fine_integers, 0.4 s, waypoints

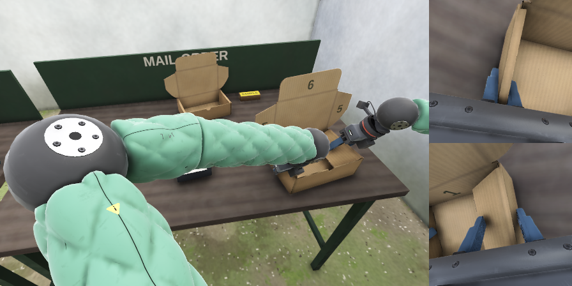R 771 -174 882, 40 24 -89, 10 -97 -22, 53. L 746 47 847, 42 4 -91, 10 -99 0, 9. Base. Camera 313 349 1416, 73 -14 -67, -21 -98 -3
77050,-17357,88224,-28421,-717,-6104,5342,74575,4676,84657,-30407,-1520,-6755,858,0,0,0

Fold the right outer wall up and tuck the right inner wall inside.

77159,-18801,85307,-30377,-1441,-6761,5475,74616,4612,84131,-30443,-1483,-6773,68,-4,3,-1
